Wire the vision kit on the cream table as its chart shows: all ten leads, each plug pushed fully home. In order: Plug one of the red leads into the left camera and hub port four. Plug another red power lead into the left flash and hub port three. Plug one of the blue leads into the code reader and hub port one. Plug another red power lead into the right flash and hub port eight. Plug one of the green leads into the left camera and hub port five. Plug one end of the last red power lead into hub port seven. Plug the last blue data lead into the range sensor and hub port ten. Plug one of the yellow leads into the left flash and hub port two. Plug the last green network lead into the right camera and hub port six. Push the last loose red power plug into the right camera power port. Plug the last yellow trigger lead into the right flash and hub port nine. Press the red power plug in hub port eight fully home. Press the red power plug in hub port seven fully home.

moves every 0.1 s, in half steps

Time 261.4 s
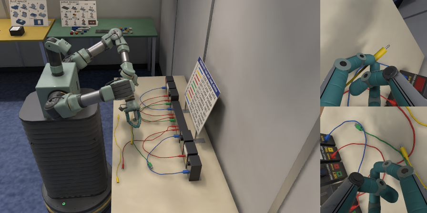C537 R474749534528574439468567566014t500528602i507505644m494506646e457670509 L461750650508574567511433573013t500472603i507498644m493499644e432669666

hold
Rt500500499
Rt500499498
hold
R496502501500502500500
R490514509502510499500 L498498494
R483528518502518499500t500501501 L499500492
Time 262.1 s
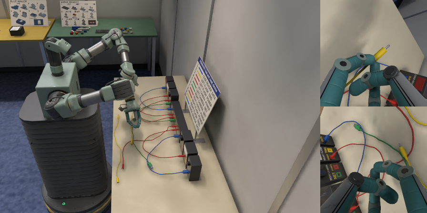C537 R474751534527574438469567567014t500528600i507505644m494506646e458671510 L461750650508574567511433573013t500472603i507498644m493499644e432668665

R475546527504528501500t500501502 L499502492
R469558529504536501500 L500504494
R468568525504540501500 L498504494
R471572516504542499500 L498504492
R479570499499540498500t500500499 L498504486
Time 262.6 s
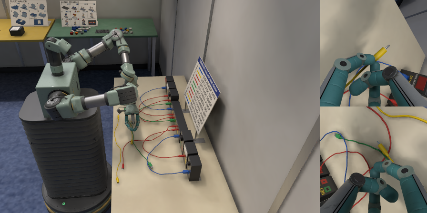C537 R468763539511576435487566574014t500529602i507505644m494506646e462683515 L461751649508574567511433573013t500472603i507498644m493499644e433669664

R486566488496536499500t500499498 L500506479
R491552490493530498500 L502504466
R495540497494520500500 L504504459
R496530495496512499500t500500501 L503502457
R497524484 L502502461
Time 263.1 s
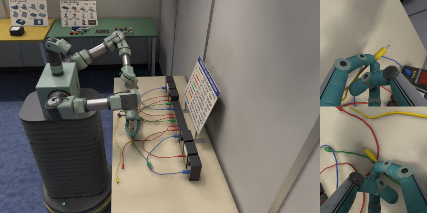C537 R467773538500573432499568573014t500528601i507505644m494506646e464693517 L462752642508574567511433573013t500472603i507498644m493499644e436671660

R498516473 L501500464
R498510469t500500501 L501502464
R498504469 L502502461
R498500469502498499500 L502502460
R499500465t500500499 L503502457
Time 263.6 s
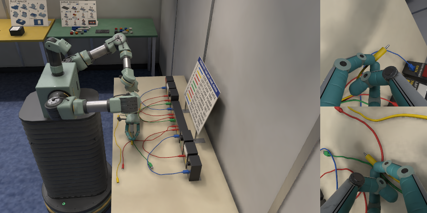C537 R467775533500573432500568573014t500528602i507505644m494506646e464695513 L463753636508574567511433573013t500472603i507498644m493499644e440672654

R501500458500496500500t500500498 L503502457
R502500449500496500500 L504504455
R504500440500494500500 L504504455
R504500434500494500500t500500501 L504504453
R503500430500494500500 L502502453
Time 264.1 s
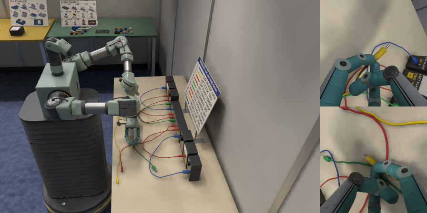C537 R468775522503573432497568573013t500528601i506504644m494506646e463694504 L464754626508574567511433573013t500472603i507498644m493499644e443674646

R502500428500494500500t500500502 L502502453
R503500425500494500500 L502502455
R503500425500494500500 L504504455
R503500425500494500500 L504504459
R504498429500494500500t500500499 L502502461
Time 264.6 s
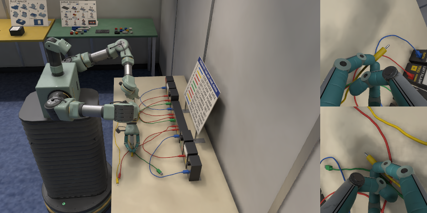C537 R469775508505573432494568573013t500528602i506503643m494506646e461691491 L465755617508574567511433573013t500472603i507498644m493499644e446675638

R504498434500494500500t500500498 L502502468
R502498441500494500500 L502500472
R501498451 L500500479
R500498468
Rt500500501
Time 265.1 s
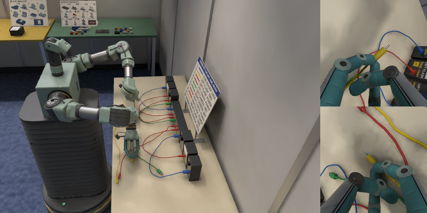C537 R469775497507574433492568573013t500528600i506503643m494506646e457690482 L465756612508574567511433573013t500472603i507498644m493499644e447677633

Rt500500502
hold
hold
hold
Rt500500499
Rt500500498 L499498503
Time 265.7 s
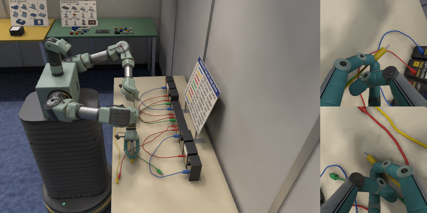C537 R469775497507573433492568573013t500528602i506503643m494506646e457689481 L465756612508574567511433573013t500472603i507498644m493499644e447677633

L499498504
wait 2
Rt500500501
Rt500500502
hold
Ri503502504m497500500
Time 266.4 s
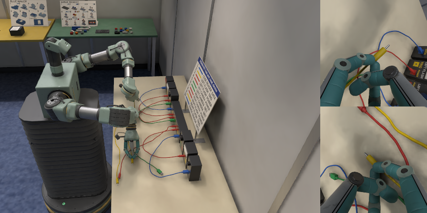C537 R469775497507573433492568573013t500528602i506503643m494506646e457689481 L465756613508574567511433573013t500472603i507498644m493499644e447677633

Ri507504503m493502500
Rt500500499i509505504
Rt500500498i514510504
Ri514512505
Ri514516505
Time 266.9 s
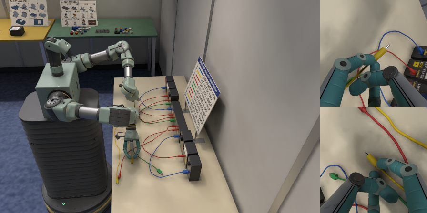C537 R469775497507573433492568573025t500528601i517509647m487508646e457689481 L465756613508574567511433573013t500472603i507498644m493499644e447677633

Ri502503501
Rt500500501i495498499
Rt500500502
Ri495498500
Ri498499500
